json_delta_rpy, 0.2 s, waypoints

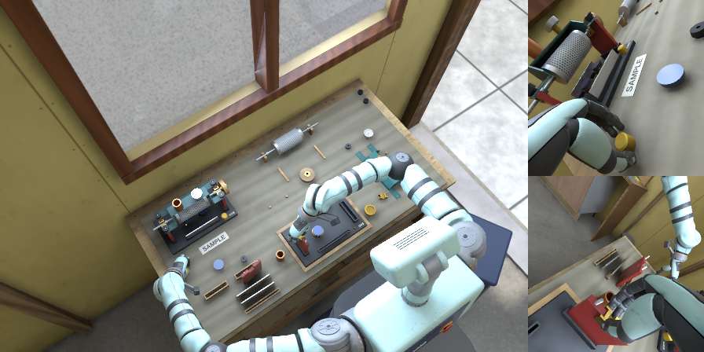R 410 93 134, 0 -13 -99, -6 99 -13, 8, tips 13 30 104, 19 51 105, 6 51 104. L 555 464 30, 0 0 -100, -83 56 0, 30, tips 13 -18 105, 20 -61 105, 5 -61 105. Base. Camera 45 435 1609, 37 -22 -90, -55 -83 -3

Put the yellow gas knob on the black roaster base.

{"right": {"position": {"x": 0.1, "y": -0.9, "z": -5.3}, "grip": 0.00, "thumb": {"thumb_x": 1.0, "thumb_y": 7.7, "thumb_z": -2.6}, "index": {"index_x": -0.3, "index_y": -3.5, "index_z": -1.6}, "middle": {"middle_x": -0.3, "middle_y": -2.6, "middle_z": -1.2}}, "left": {"position": {"x": 0.3, "y": -0.1, "z": -3.0}, "grip": 0.38, "thumb": {"thumb_x": -0.1, "thumb_y": -0.7, "thumb_z": 0.0}, "index": {"index_x": 0.0, "index_y": 0.1, "index_z": 0.0}, "middle": {"middle_x": 0.0, "middle_y": -0.8, "middle_z": 0.0}}, "base": {"forward": -0.1, "left": -0.2, "turn_left": 0.0}}
